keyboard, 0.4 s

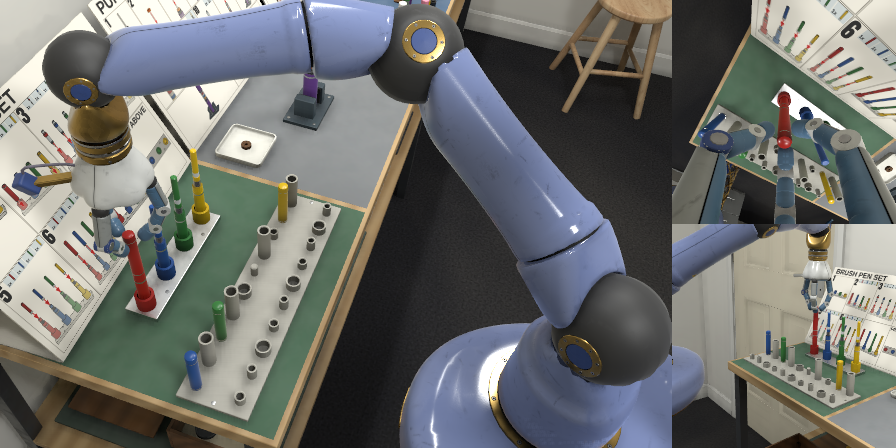R -218 633 517, 0 100 0, 20 0 98, 22, tips 0 -20 147, 18 7 147, -15 11 147. Base. Camera 801, 6 75 66, 100 -7 0

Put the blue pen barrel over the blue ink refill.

> d13 r25 s19 q49 z5 index -1 0 0 middle 0 -1 0
